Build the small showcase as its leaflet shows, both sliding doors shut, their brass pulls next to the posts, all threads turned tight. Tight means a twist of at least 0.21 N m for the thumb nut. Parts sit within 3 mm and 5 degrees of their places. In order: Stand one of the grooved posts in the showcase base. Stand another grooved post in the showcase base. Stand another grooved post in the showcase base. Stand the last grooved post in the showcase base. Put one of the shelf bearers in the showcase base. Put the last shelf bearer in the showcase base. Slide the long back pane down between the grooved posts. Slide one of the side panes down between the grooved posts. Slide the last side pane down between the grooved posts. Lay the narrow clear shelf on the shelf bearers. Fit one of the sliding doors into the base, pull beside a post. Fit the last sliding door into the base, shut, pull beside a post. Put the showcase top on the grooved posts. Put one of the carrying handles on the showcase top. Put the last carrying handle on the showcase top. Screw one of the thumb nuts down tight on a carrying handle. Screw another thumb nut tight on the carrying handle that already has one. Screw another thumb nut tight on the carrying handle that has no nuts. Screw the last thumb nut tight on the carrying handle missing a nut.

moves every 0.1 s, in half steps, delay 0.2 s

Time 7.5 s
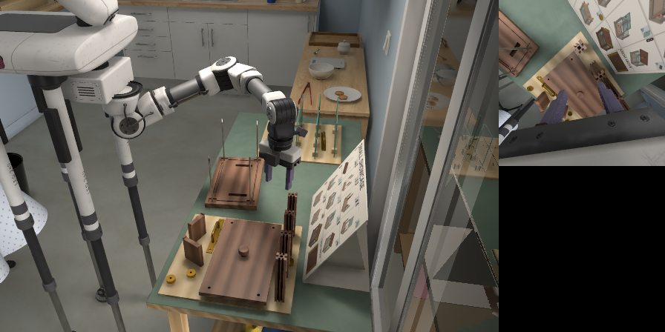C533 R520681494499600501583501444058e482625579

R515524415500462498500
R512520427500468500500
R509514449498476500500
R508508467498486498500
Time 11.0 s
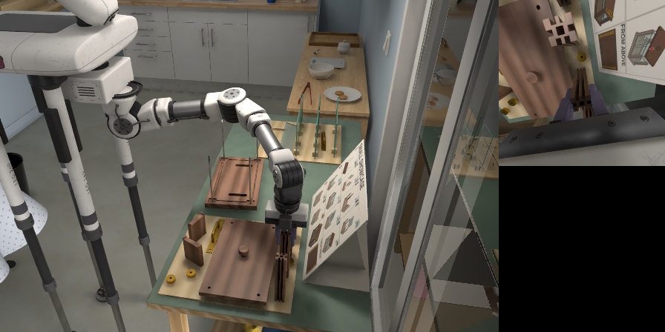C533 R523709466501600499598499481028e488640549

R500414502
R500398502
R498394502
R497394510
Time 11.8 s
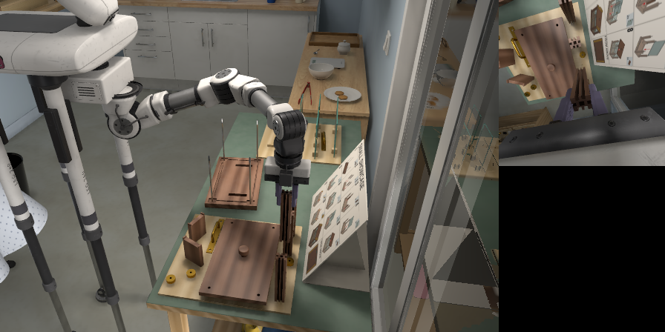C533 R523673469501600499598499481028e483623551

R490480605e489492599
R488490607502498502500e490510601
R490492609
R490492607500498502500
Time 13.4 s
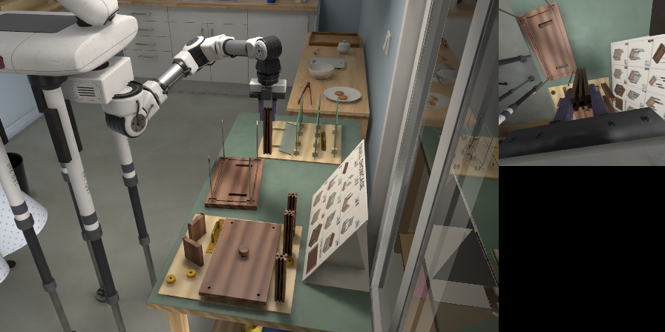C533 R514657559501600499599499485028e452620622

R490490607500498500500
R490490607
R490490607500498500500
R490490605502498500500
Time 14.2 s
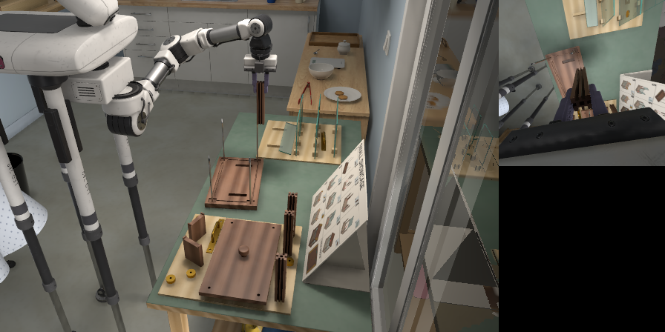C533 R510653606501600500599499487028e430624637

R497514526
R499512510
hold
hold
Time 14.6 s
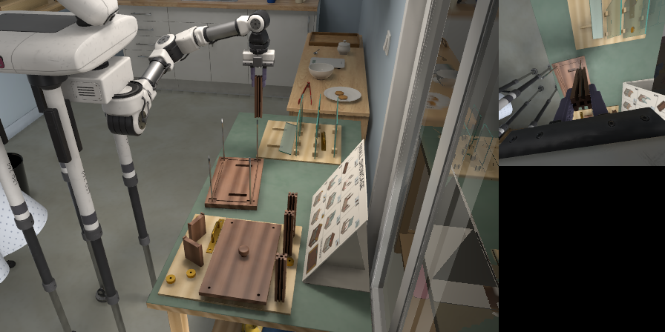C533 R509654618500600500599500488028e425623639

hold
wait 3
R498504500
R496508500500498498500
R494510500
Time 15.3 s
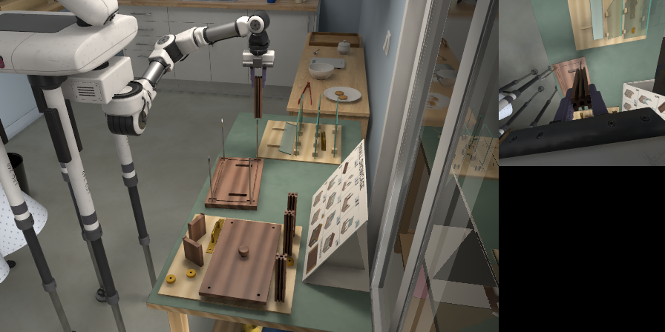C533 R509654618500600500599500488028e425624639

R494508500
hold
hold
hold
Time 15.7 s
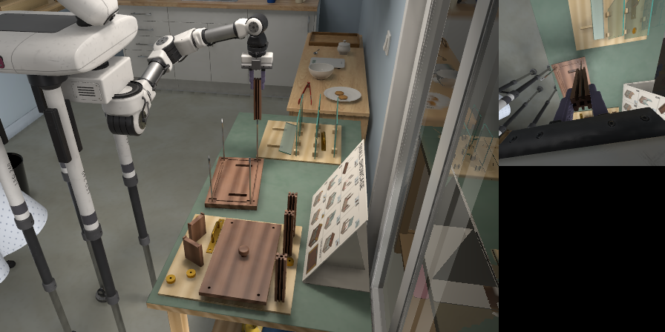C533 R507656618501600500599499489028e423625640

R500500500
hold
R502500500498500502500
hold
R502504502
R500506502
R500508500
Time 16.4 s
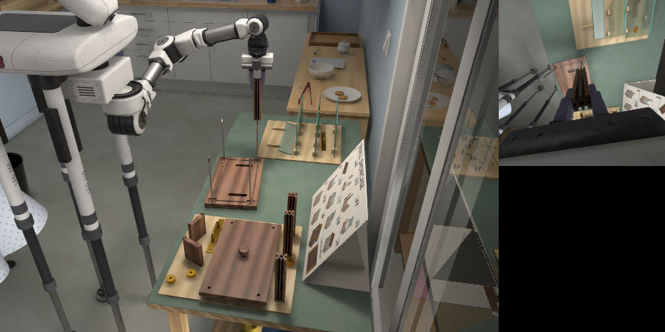C533 R508656618500600499599500489028e424625640

R500508500
hold
hold
hold
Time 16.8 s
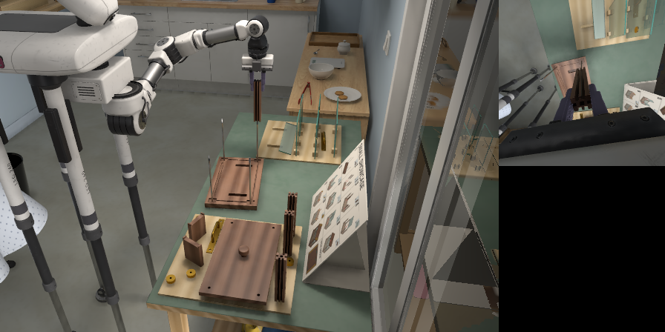C533 R508658618500600499599500489028e424626640

R500516500
R500536500
R500560500e486512507
R500578500e482508507
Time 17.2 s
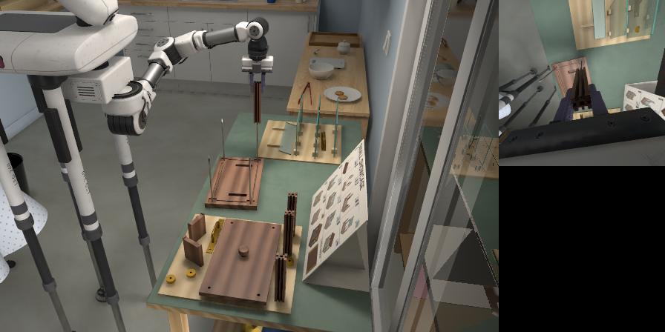C533 R508661618500600499599500489028e423627640

R500588500e485522511
R500592500500500498500e491536513
R500592500
R500590500
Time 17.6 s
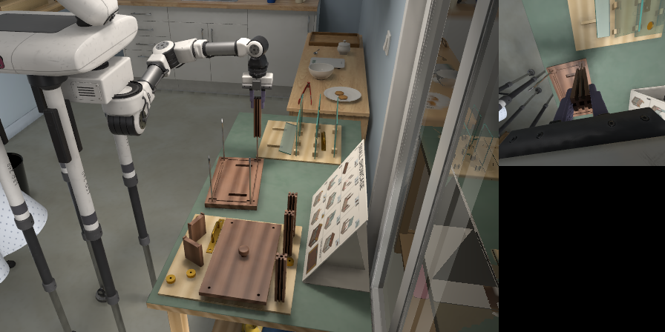C533 R507678618500600499599500489028e421630642

R500584500
R500574500500498500500
R500552500
R500534500
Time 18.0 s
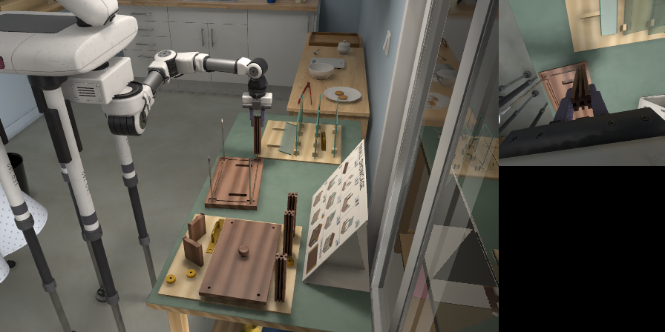C533 R507697618501600499599499489028e420640645

R500516500
hold
hold
hold
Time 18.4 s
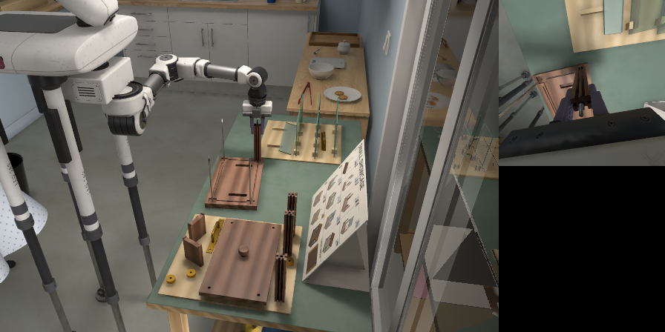C533 R507704618501600499599499490028e420644645

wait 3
R500500500
R500500500502502498500
hold
hold
R502502500500502500500
hold
R500504500
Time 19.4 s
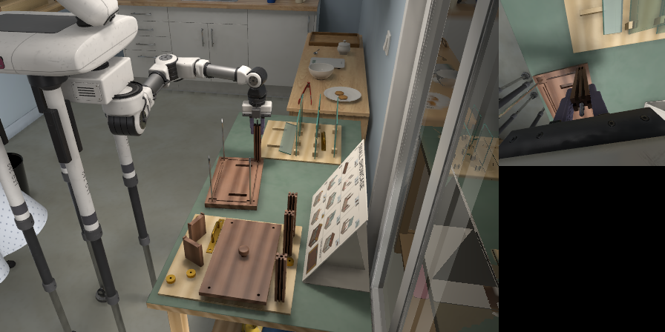C533 R507704618501600500599499489028e420643645

R500506500
R500508500
R500508500
R500510500
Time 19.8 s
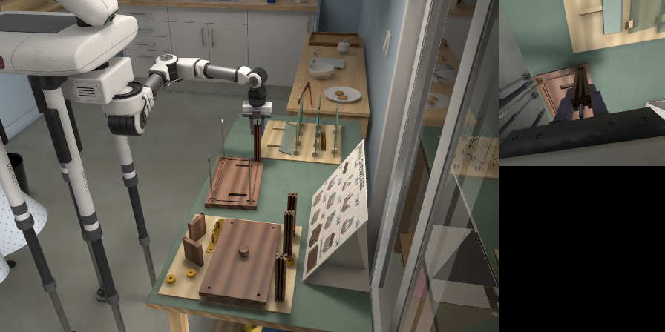C533 R507705618501600500599499488028e420644645

R502514500
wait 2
R500508500
R500502500
R500496500
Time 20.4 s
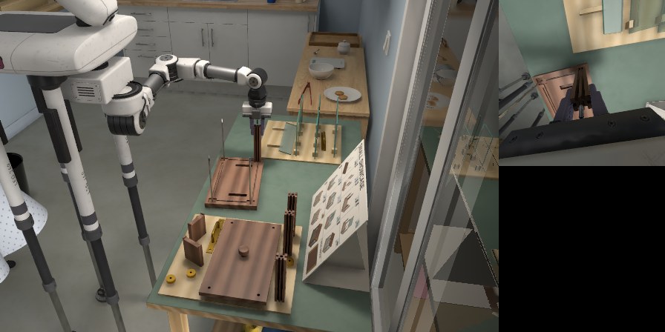C533 R507705618501600500599499488028e420644645

R500492500
hold
hold
hold
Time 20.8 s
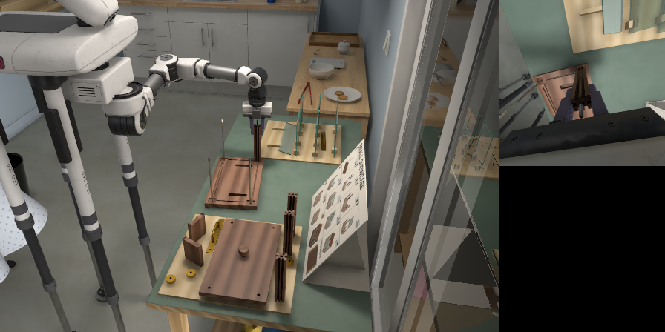C533 R507704618501600500599499488028e420644645

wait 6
R498502500
hold
R500504500
R500506500
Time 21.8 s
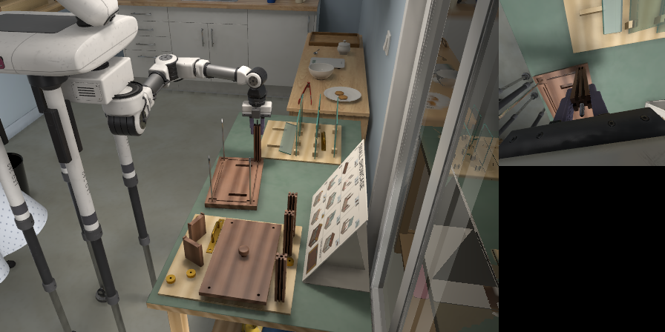C533 R507704618501600500599499488028e420643645

R500508500
R500508500
R500510500
R500514500
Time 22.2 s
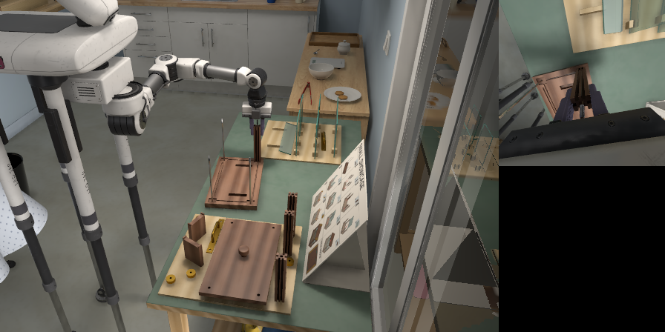C533 R507705618501600500599499488028e420644645

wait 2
R500508502
R500502502
R500496500
R500492500
hold
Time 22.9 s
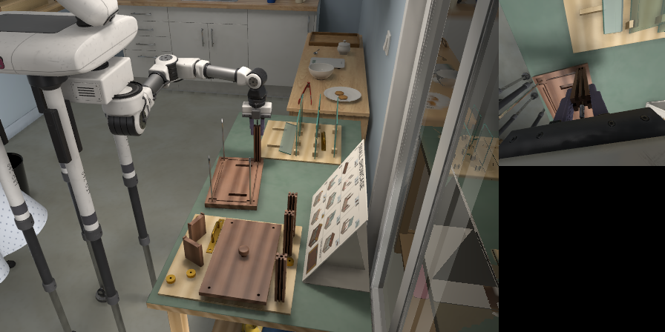C533 R507705618501600500599499488028e420644645

hold
hold
hold
hold
hold
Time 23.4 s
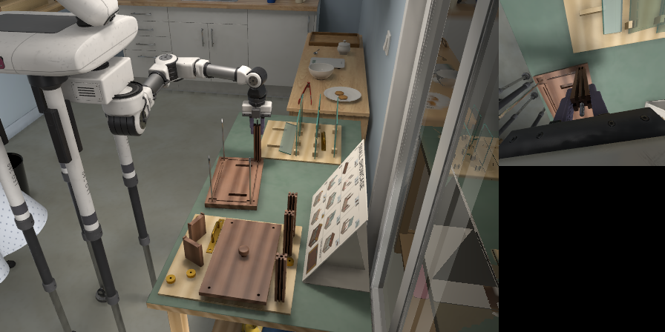C533 R507704618501600500599499488028e420643645

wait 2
R500500500500498500500
hold
R500502500
R500504500
R500506500
R500508500
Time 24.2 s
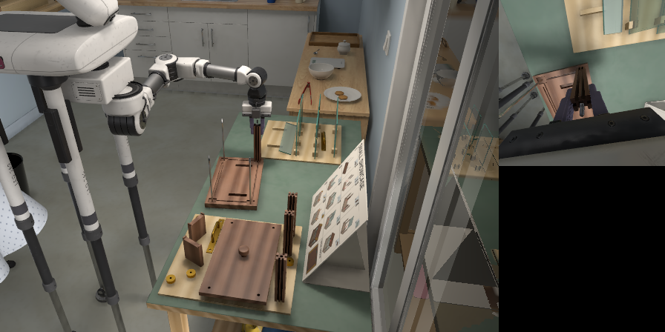C533 R507704618501600500599499489028e420643645

R500508500
R500510500
R500512500
R500514500
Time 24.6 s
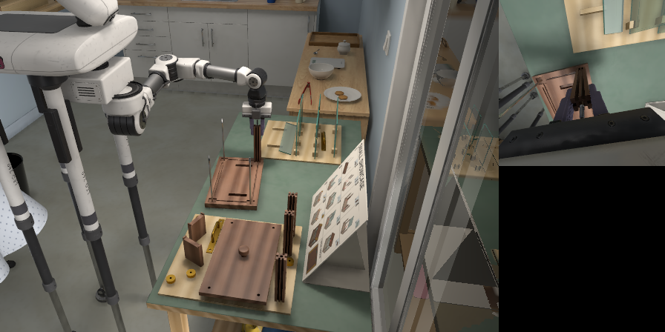C533 R507705618501600500599499489028e420644645

R500514500500500500500
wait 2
R500508502
R500502502
R500496500
R500492500
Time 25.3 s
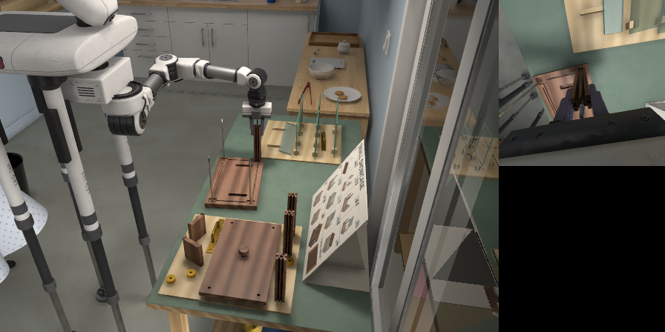C533 R507705618501600500599499489028e420644645

R498492500
hold
hold
hold
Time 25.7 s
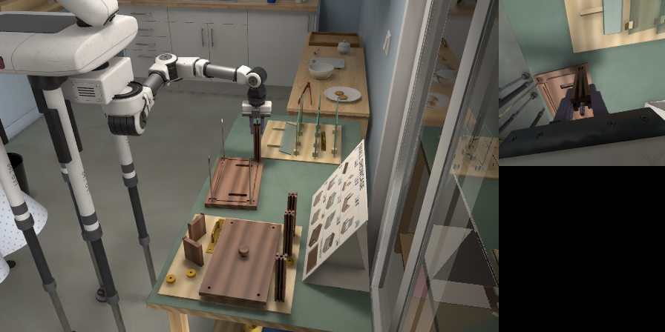C533 R507704618501600500599499489028e420643645

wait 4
R500502500
R500506500
R500508500
R500508500
R500508500
R500510500
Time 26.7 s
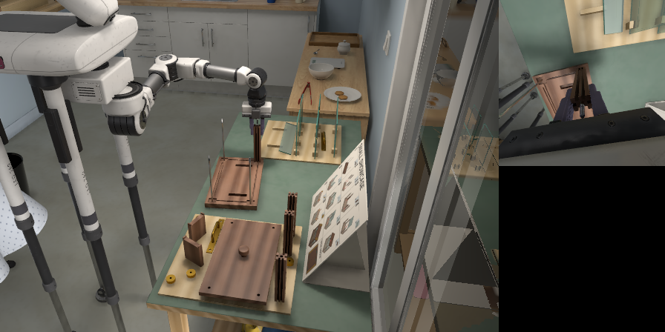C533 R507705618501600500599499489028e420644645

R500514500
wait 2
R500508502
R500502502
R500496502
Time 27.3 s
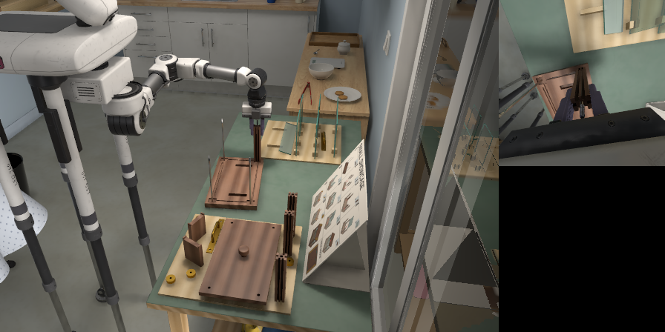C533 R507705618501600500599499489028e420644645

R500492500
R500492500
hold
hold
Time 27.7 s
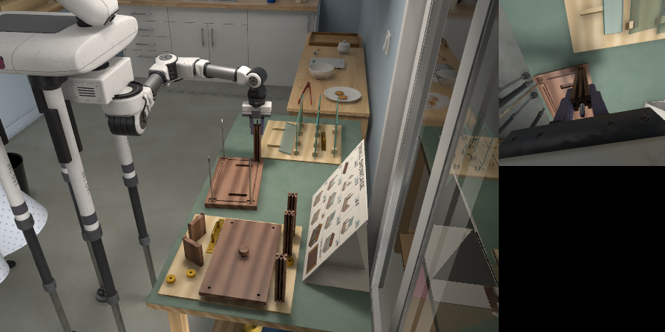C533 R507704618501600500599499489028e420643645

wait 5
R500502500
R500506500
R500508500
R500508500
R500508500
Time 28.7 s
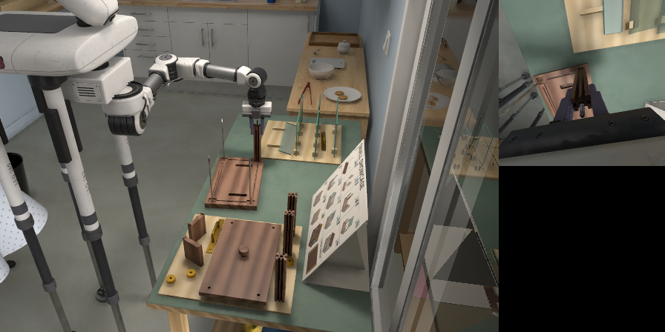C533 R507705618501600500599499489028e420643645

R500510500
R500514502
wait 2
R500508500
R500502500
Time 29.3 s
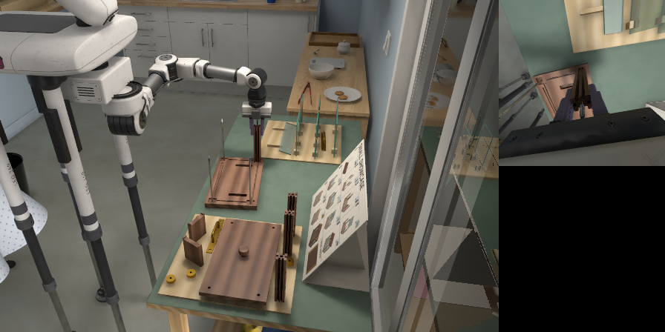C533 R507705618501600500599499489028e420644645

R500496500
R500492502
R500492500
R500496500
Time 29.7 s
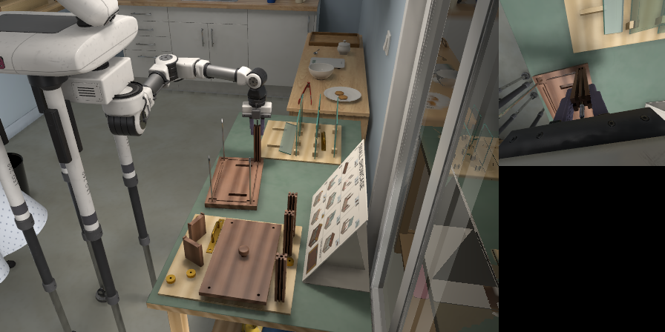C533 R507704618501600500599499489028e420643645

hold
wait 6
R500502498
hold
R500504498
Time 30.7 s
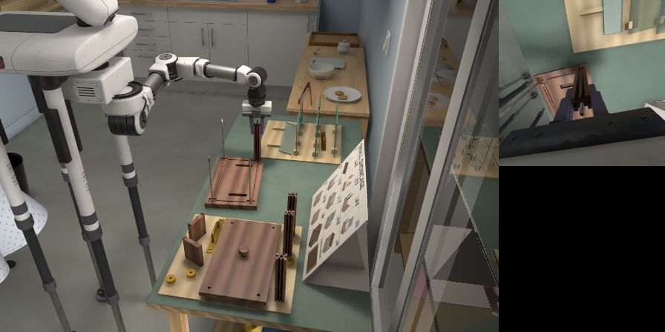C533 R507704618501600500599499489028e420643645

R500506498
R500508498
R500510500
R500510500
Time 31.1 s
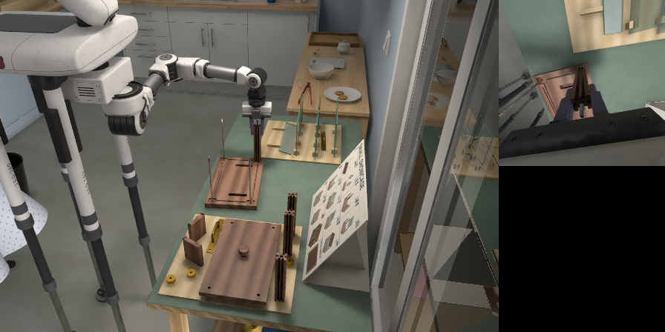C533 R507705618501600500599499489028e420643645

R500508500
hold
hold
R500502498500500500514
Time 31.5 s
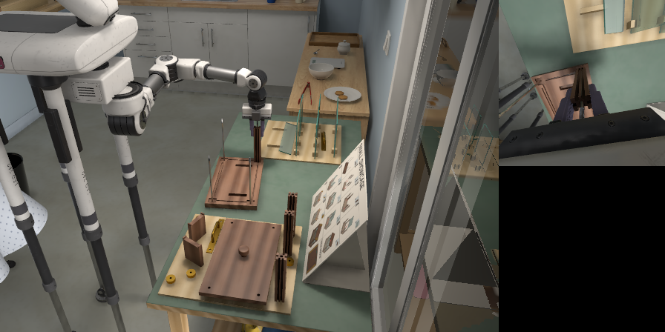C533 R507706618501600500599499489028e420644645

hold
hold
hold
hold
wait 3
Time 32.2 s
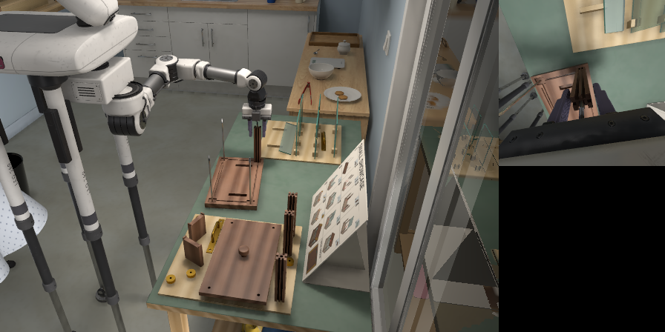C533 R507707617501600500599499489042e420644645

R500484500
R500462500
R500436500
R500418494
R502416470
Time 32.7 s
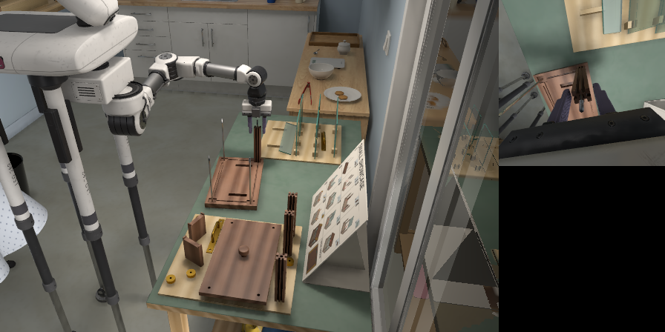C533 R507703617501600500599499489042e420642645

R505428442500502500516
R505458418
R507484401
R508496395
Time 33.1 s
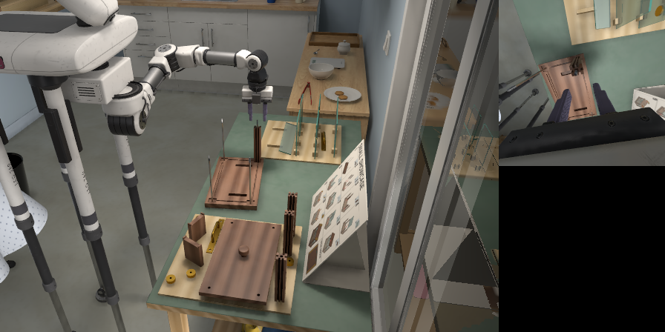C533 R508684609502600500599498488042e422633643

R508500395500502500500
R506502395
R506502395498502500500
R508502395
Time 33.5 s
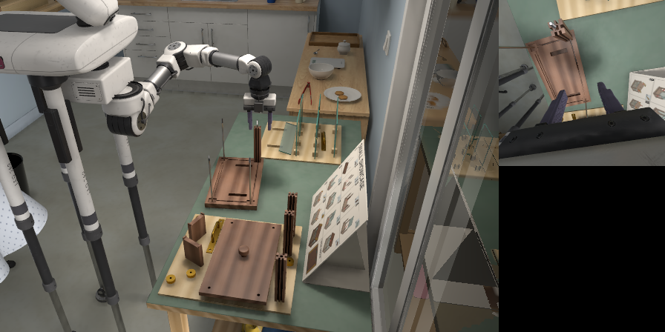C533 R509683586502600500599499487058e432630638

R506500395
R506500395500502500500
R508500395
R508500395500502500500
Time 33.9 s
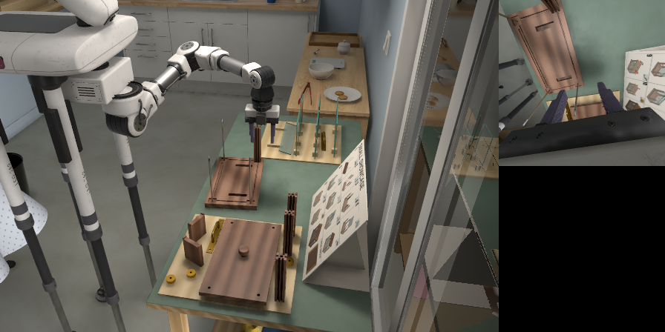C533 R510684563501600500599499487058e446627630

R506500395498502500500
R508500395498502500500
R508500395
R508500393500502500500
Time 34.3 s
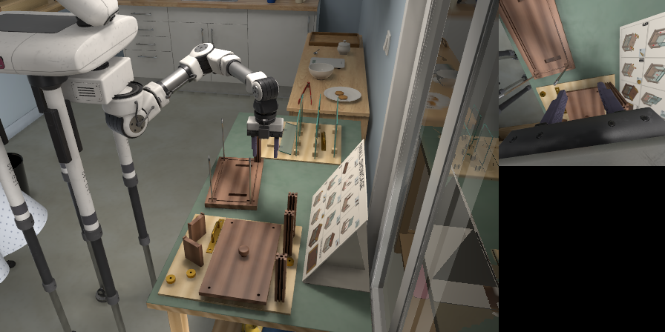C533 R512684540501600500599499485058e460625618

R506502395
R506500395
R508500395498502498500
R508500395
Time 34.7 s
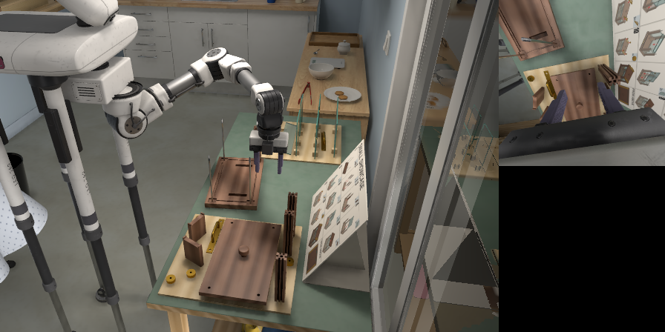C533 R514684517500600500599500484058e473624600

R508500395500502500500
R506500395500502500500
R506502393
R508500395498502498500
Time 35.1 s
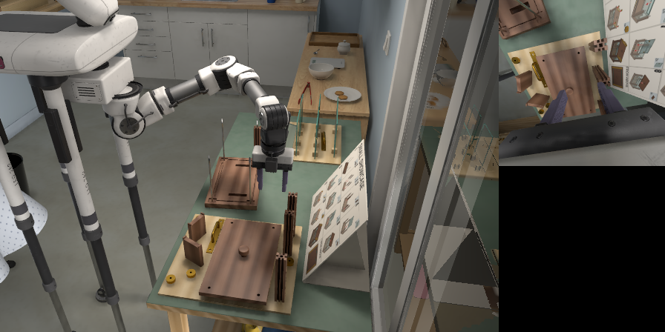C533 R515684493500600500599500483058e481625580

R508500395
R508500395500502500500
R508502395500502500500
R508506395
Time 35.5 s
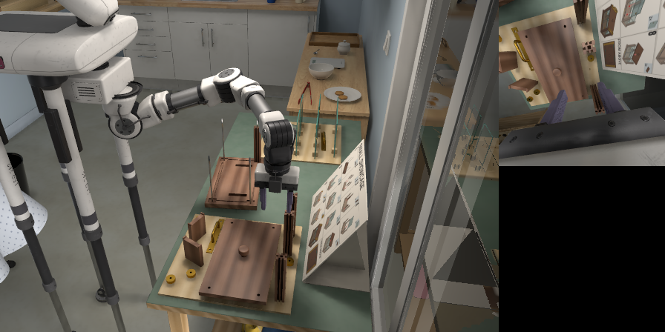C533 R517684470500600500598500482058e485627558

R507514401498502498500
R506532426
R505550452
R505548478
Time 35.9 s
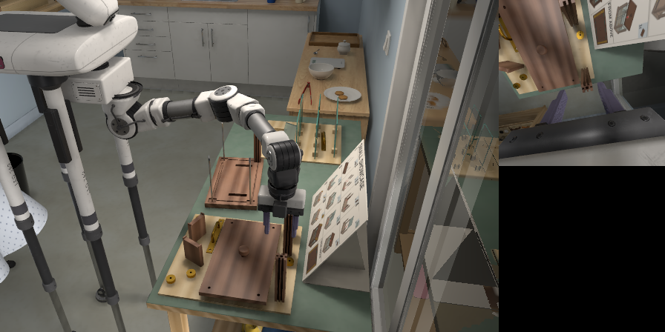C533 R518686448500600500598500480058e483631534

R502534492
R502516500
R500504502500502500500
R500500502
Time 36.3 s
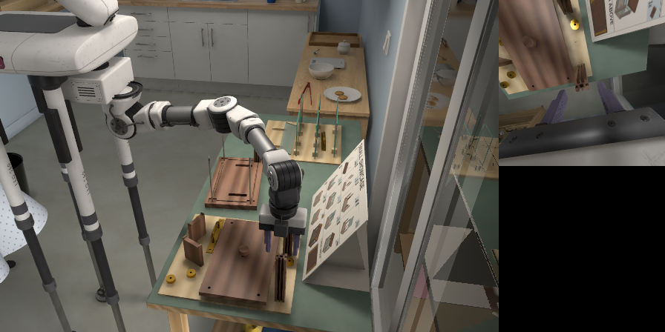C533 R519695444501600500598499480058e482637527

hold
hold
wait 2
R500516500
R500534500500498500500
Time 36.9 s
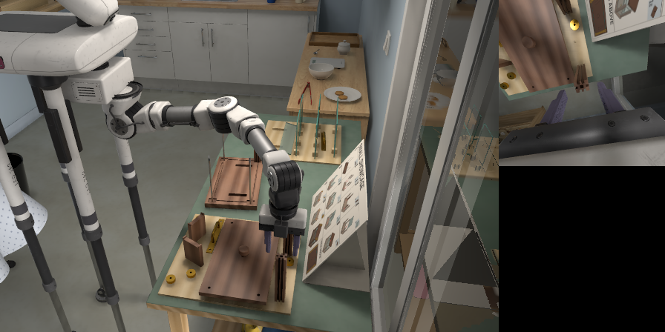C533 R519695444501600500598499479058e482637527

R500548500
R500552500
R500544500
R502532500
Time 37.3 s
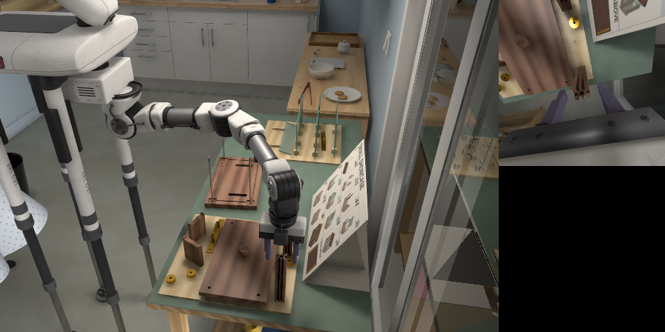C533 R518703444501600500598499480058e483640528

R500516500
R500504500
hold
R500500500500500500460
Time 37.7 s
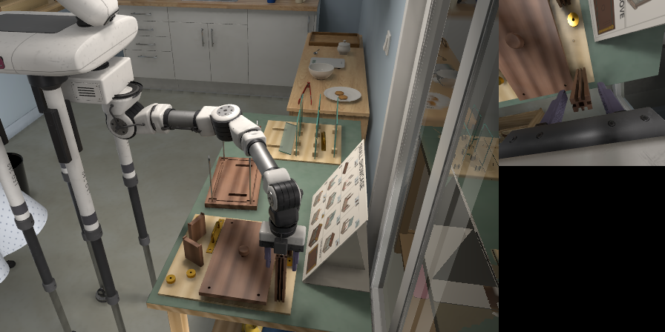C533 R519709444501600500598499480058e483644528

R500500500500500500460
R500500500500500500460
hold
R500500500500500500460
R500500500500500500461
hold
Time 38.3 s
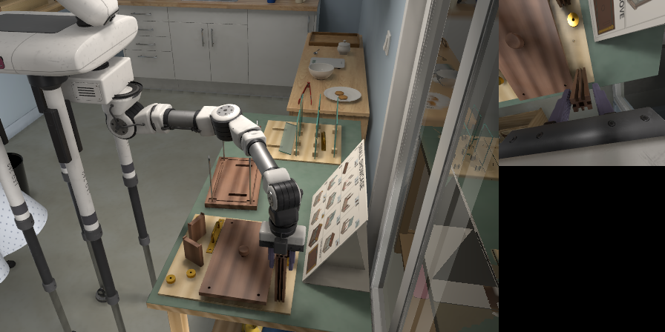C533 R519709444501600500598499480032e483644528

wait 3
R500482500
R498462504
R495442524500498500500
R491436551
